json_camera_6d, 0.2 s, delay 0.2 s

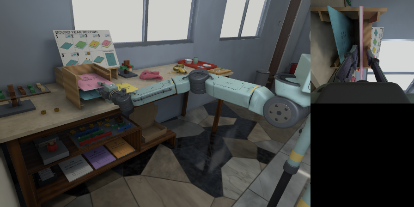R -304 -94 1061, -66 -36 66, 6 -90 -43, 24. Base. Camera 521, 6 -90 -42
{"arm": {"position": [-0.304, -0.094, 1.061], "rotation": [-0.749, 0.239, -0.618, 0.062, -0.903, -0.425], "gripper": 0.024}, "base": [0.000, 0.000, 0.000]}

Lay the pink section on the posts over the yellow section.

{"arm": {"position": [-0.315, -0.100, 1.074], "rotation": [-0.746, 0.242, -0.621, 0.060, -0.904, -0.424], "gripper": 0.024}, "base": [0.000, 0.000, 0.000]}
